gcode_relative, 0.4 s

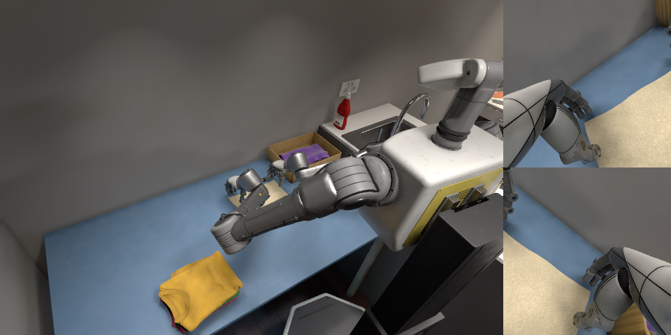R 652 95 49, 3 1 -100, 98 19 3, 54, tips 13 15 134, 25 84 136, 6 85 136, -11 86 131. L 619 310 49, 2 0 -100, -98 -19 -2, 55, tips 13 -15 134, 25 -86 136, 6 -86 135, -12 -85 131. Base. Camera -293 676 1081, 68 -32 -66, -38 -92 5

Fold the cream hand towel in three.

T1 G91 G1 X1.5 Y0.3 Z-1.0 A0.0 B0.0 C0.0 S43.2
T1 M100 (thumb) -0.3 8.4 -1.0
T1 M100 (index) 0.0 -4.7 -1.0
T1 M100 (middle) 0.0 -4.2 -1.0
T1 M100 (ring) 0.0 -1.6 0.0
T2 G91 G1 X0.5 Y1.0 Z-0.5 A0.0 B0.0 C0.0 S37.1
T2 M100 (thumb) 0.7 -12.3 -1.0
T2 M100 (index) 0.0 7.3 -1.0
T2 M100 (middle) 0.0 4.8 -1.0
T2 M100 (ring) 0.0 1.2 0.0
